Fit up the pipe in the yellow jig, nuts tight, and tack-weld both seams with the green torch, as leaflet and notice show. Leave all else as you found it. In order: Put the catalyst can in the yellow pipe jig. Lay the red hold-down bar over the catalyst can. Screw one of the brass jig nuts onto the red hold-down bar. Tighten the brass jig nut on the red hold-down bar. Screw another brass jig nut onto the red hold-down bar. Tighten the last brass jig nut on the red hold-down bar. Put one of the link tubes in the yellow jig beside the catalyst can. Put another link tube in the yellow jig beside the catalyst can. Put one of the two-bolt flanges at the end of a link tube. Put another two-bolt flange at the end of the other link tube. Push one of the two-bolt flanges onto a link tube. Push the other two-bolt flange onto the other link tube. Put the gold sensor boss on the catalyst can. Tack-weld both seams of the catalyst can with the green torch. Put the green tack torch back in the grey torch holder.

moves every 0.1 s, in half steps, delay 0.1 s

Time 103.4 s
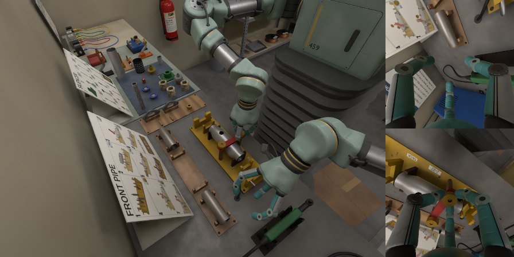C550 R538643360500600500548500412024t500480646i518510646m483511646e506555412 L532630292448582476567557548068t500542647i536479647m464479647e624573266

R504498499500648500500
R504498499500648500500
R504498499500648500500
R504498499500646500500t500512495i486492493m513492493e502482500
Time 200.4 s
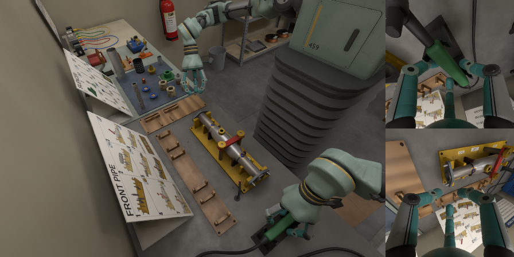C550 R495630411506586449492450414038t500473647i523513647m477513647e527585503 L555647282479597485550497414044t500530646i527484647m475485646e634574264

Rt500481500i517510500m484510500 L514458507
L518442508499500504500t500505500i505500499m495498500
Rt500495500 L528422512497500511500t500513501i514495499m488493501
L535402516492498518500t500517500i515490499m485491500
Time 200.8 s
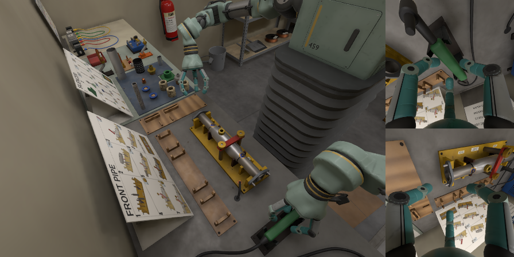C550 R495630411506586449492450414078t500453647i540523647m460523647e526585503 L557641283478596484551497414049t500532646i529486647m472484646e635571263

L542390520489496523500t500513500i511492500m488493500
L545386522490496525500i505495500m493496500
L539404517491496521500i501498500
L532428513494498516500
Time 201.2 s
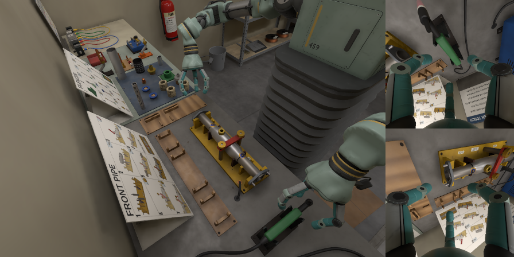C550 R496629411506586449492450414080t500452647i541524647m459524647e527585503 L562624286467592479552499415079t500547646i542477646m459476646e643564261

L520458507496498509500
hold
hold
hold
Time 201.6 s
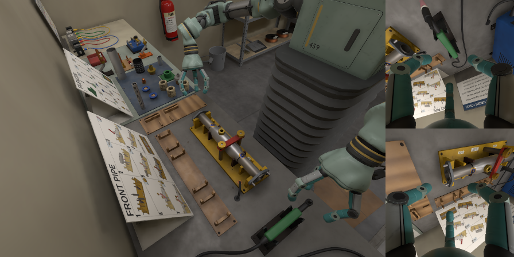C550 R496630411506586449492450414080t500452647i541524647m459524647e526585503 L565617287463590477553500415079t500548646i541476646m459476647e648560261

hold
hold
hold
hold
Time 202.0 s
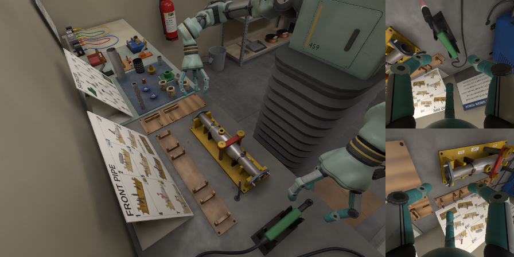C550 R495630411506586449492450414080t500452647i541524647m459524647e526585503 L564617287463590477553500415079t500548646i541476646m459476647e648560261

hold
hold
hold
hold
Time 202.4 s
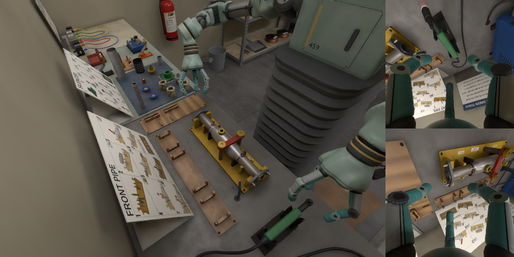C550 R495630411506586449492450414080t500452647i541524647m459524647e526585503 L565617287463590477553500415079t500548646i541476646m459476647e648560261

done
